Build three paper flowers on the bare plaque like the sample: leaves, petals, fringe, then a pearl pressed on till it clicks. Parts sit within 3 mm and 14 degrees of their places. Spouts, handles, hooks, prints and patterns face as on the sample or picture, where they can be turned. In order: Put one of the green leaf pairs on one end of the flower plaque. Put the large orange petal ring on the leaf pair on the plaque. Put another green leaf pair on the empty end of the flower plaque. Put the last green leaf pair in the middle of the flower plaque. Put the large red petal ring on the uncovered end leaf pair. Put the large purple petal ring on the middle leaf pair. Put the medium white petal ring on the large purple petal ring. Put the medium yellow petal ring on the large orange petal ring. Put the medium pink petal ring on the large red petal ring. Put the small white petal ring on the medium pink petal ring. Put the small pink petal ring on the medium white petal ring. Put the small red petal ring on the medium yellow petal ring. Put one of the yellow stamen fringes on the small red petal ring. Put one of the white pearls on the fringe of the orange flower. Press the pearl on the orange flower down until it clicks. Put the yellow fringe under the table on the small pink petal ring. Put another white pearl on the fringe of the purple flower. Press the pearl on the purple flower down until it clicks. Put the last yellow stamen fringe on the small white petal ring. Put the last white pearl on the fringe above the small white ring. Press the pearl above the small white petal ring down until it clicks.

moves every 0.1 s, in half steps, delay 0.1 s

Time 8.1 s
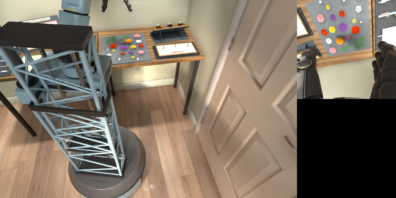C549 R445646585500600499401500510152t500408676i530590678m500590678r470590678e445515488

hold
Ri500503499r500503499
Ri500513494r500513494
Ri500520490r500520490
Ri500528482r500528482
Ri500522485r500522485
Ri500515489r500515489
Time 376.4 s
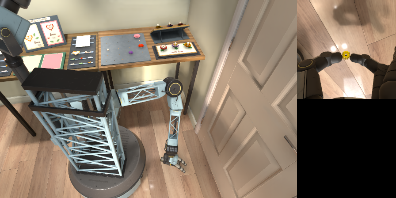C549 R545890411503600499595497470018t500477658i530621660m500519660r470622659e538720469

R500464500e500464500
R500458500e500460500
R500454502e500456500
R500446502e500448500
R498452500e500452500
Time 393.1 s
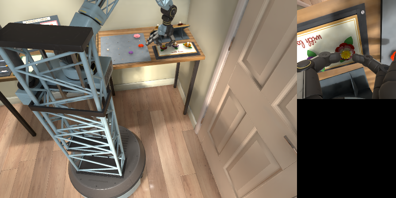C549 R528710571493600501401493514027t500473658i530624657m500524660r470625657e480555514

R418460499500534498500
R389472499498550498500
R379488498498564498500e397460519
R380500496498568500500e395470522
R384500497498566500500e397476519
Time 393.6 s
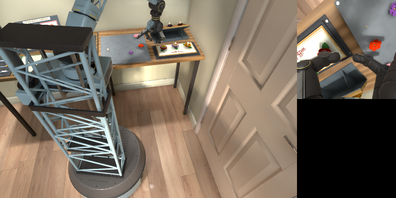C549 R506702571495600503413494549029t500473658i530624657m500525660r470625657e461543515

R388498497498564500500e400480515
R391498500498562500500e400484511
R394500498498560500500e400488511
R396500498498560500500e401492507
R398500498498558500500e401496505
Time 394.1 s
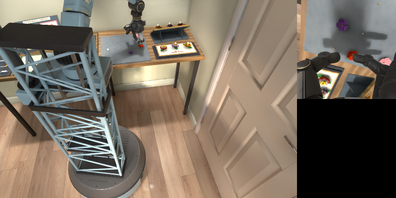C549 R476702570498600504457496590029t500473658i530624657m500525660r470625657e434538519

R400500499498556500500e399500501
R400500499498556502500e400502499
R398500498498558502500e400504495
R398502498498558502500
R395504500498558502500
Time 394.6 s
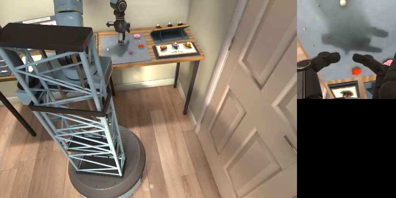C549 R451702569500600502506498600029t500473658i530624657m500525660r470625657e406537519

R398510498498558502500
R410526498498550500500
R428542498500538500500e437534509
R458542499500520502500e466530514
R484532500500506502500e494522515
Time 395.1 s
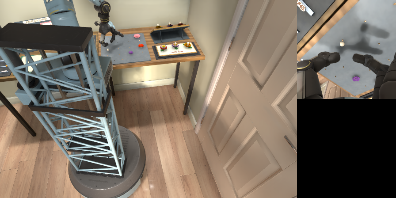C549 R423707569501600500557499582029t500473658i530624657m500525660r470625657e383543517

R498518500e505510511
Re506500505
hold
hold
R500510496t500504500m500499500
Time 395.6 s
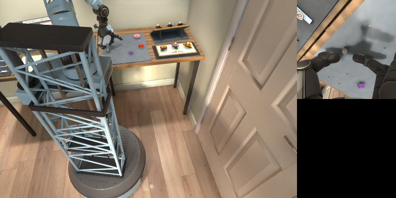C549 R421712569500600500559500580029t500473658i530624657m500525660r470625657e382546520

R499520492t500507500m500495500
R499524494
R500522496m500495500
R500516498t500498500m500499500
R500510500t500499499i500497502m500499499r500497502
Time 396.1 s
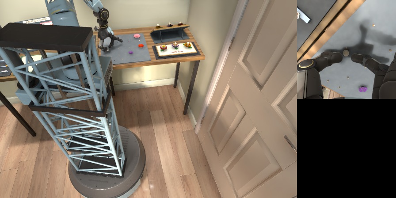C549 R421716568500600500559500581019t500478658i530624657m500521660r470625657e384548522

R500504500t500501500i500500499m500498500r500500499
Rt500500499i500499500r500499501
Ri500498502r500498502
Rt500501500i500502499m500500501r500501499
Rt500502500i500499501m500498499r500498502
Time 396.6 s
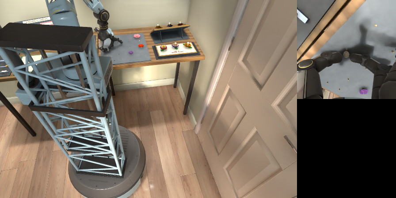C549 R421718568500600500559500581017t500478657i530623658m500518660r470623658e384549523

Ri500502498m500497500r500503498
Rt500505500m500495500
hold
Rm500495500
Rt500504500m500495500
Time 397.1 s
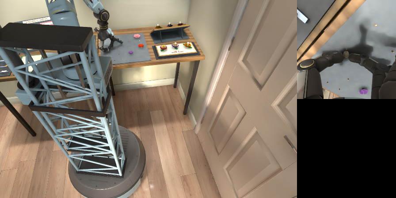C549 R421718568500600500559500581009t500482657i530624657m500514660r470624658e384549523

Rt500499500m500499499r500501499
Rt500500499i500496503m500497498r500498501
Ri500495504r500497503
Rt500503499i500495505m500497499r500496503
Rt500503499i500496504r500498501
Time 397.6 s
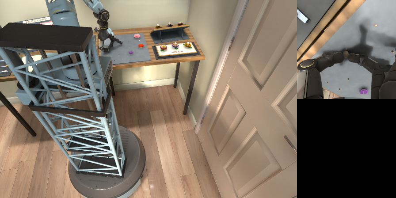C549 R421718568500600500559500581007t500482658i530622659m500513660r470619662e384549523

Ri500494505
Ri500494505r500495503
Ri500495504r500494504
hold
Ri500500499r500497503
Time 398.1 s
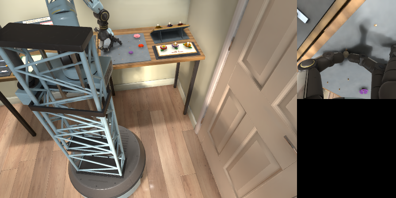C549 R421718568500600500559500581007t500482658i530615665m500513660r470615664e384548523

R500494500
R500484500i500499500
R502466500i500497502r500499500
R508452499500498500500m500496498r500502499
R538440502500488500500r500501499
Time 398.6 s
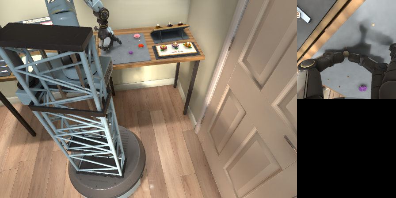C549 R421714568500600500559500581007t500483658i530613666m500513660r470611668e384546521

R574438504500474500500e540466482
R604458506498460500500r500503498e568476500
R616484505498448500500e591490516
R620496508498446500500e600498521
R620500506500446498500e598502519
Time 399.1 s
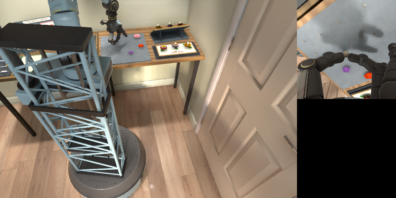C549 R441702569500600500533500594007t500483658i530611668m500513660r470612668e398539518

R618500505500446498500
R620500506500446498500
R624500506500444500500
R626498506500444500500e602514506
R628498507500442500500e596518503
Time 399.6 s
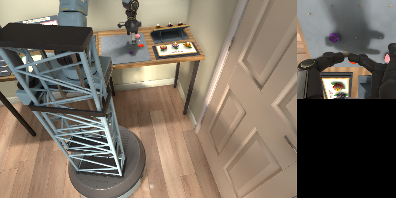C549 R471702570500600500487500599007t500483658i530611668m500513660r470615665e426540522

R626500506500442498500
R626500506500444498500
R624500506500444498500
R610500504502452498500
R590502504502464500500
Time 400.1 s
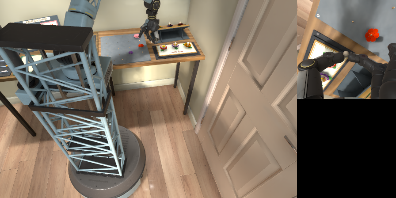C549 R509702572500600499433501574007t500483658i530611668m500513660r470615665e453546521

R564502503500476500500e543520497
R540504503
R520502502502498498500
hold
hold
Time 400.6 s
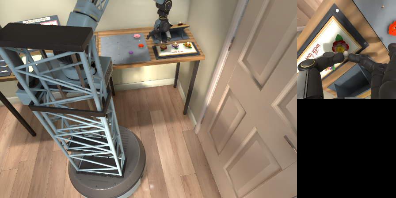C549 R525703573500600500420500559007t500483658i530610668m500513660r470615665e465550520

hold
hold
R502500498
R509504495498500500500
R515508492
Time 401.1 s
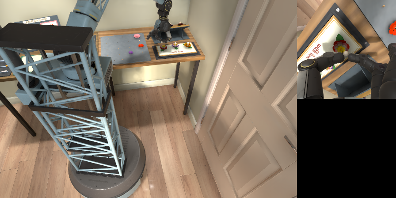C549 R525703573500600501420500560007t500483658i530610668m500513660r470615665e465550519

R517514490
R515516490
R509516495
R502514500
R498514500
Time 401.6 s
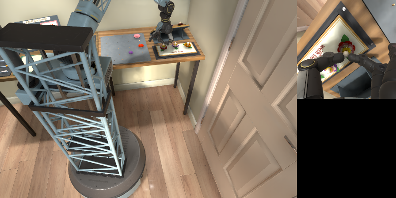C549 R529706571500600500420500560007t500483658i530610668m500513660r470615665e468553520

R498514500
hold
R500502500
hold
hold
R500502500t500501499m500498499r500501499
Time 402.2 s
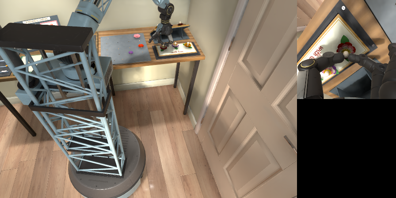C549 R528709571500600500420500560007t500483658i530610668m500513660r470615665e469554521

Rt500499500m500499500r500501500
Rm500501500
R500498500t500499500r500501499
R500490498t500498500m500502500
R498484498t500498500i500505497m500504500r500503498
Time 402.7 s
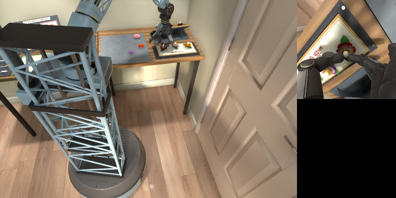C549 R529709571500600500420500560008t500482658i530610668m500514660r470615665e469554521

R498486500t500499500i500509494r500506495
Ri500510492r500507494
Ri500508493r500505495
Ri500506495r500505496
Rt500502500m500498500r500506494
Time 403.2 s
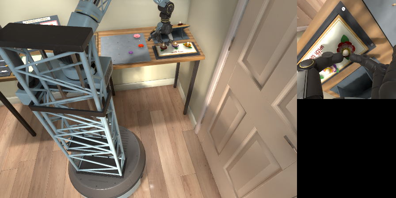C549 R528707571500600500420500560013t500480658i530620661m500517660r470619662e468553520

Rt500505500i500502498m500495500
R500498500m500495500
Rt500504500m500495500
R500500500t500504500m500495500
R500504500m500495500
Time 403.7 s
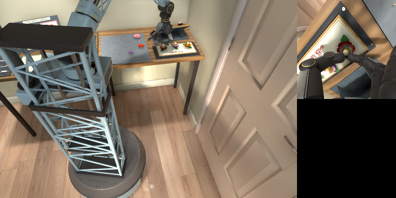C549 R528706571500600500420500560004t500485658i530621661m500513660r470619662e468553520

Rt500504500m500495500
R500504500t500504500
R500506500t500500499m500498499
R500510498t500501499i500503498m500496498r500503497
R500514498t500504497i500501499m500491495r500501499
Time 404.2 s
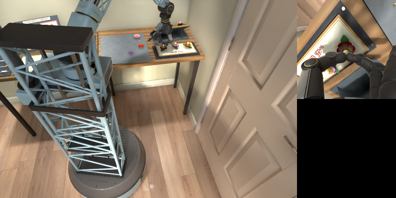C549 R528707571500600500420500560000t500488658i530620661m500508661r470619662e469553520

R500516498t500510494i500499501m500482489r500499500
R500518498t500516491i500494504m500475483r500497502
R500520498i500492506m500475483r500496503
R500522498t500515491i500492506r500497502
Ri500492505r500498501
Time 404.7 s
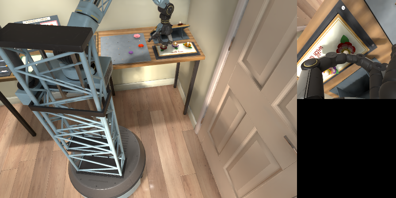C549 R528709571500600500420500560000t500490655i530615664m500506657r470611668e469554521

Rt500514492i500492505
R500520498i500492505m500475485r500501499
Ri500492505
R500518498t500514493i500493504m500476485r500506496
R500504498t500507496i500502499m500485491r500510494
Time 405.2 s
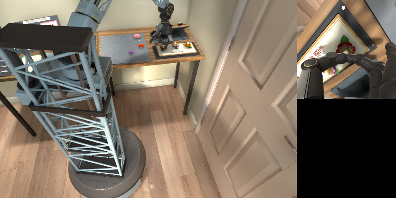C549 R528709571500600500420500560000t500490655i530604672m500506657r470603673e469554521

R500488498t500493501i500514491m500504500r500516488e492490497
R500474498t500484503i500520486m500518502r500512491e489484495
R498462500t500484503i500519486m500519502r500514489e489478491
R500442500e484468482
R500420500t500494501e477456473
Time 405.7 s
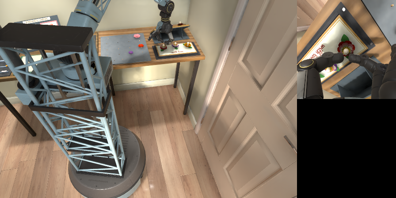C549 R528704571500600500420500560016t500479657i530619662m500519659r470618662e467551519

R500400500e474448467
R500396500e474448467
R500410500500500502500e477458471
R500428500
R500452500
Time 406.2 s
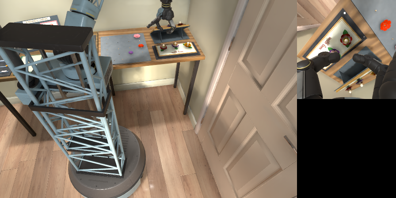C549 R528679571500600500420500559029t500473658i530625657m500525660r470624657e461538511

R500472502
R500490500
hold
R500500500
hold
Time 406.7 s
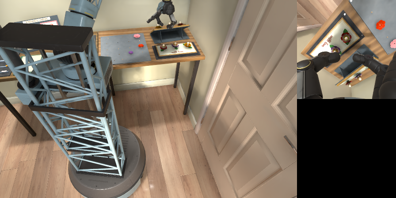C549 R528672571500600500420500559029t500473658i530625657m500525660r470624657e459535508

hold
hold
hold
hold
hold
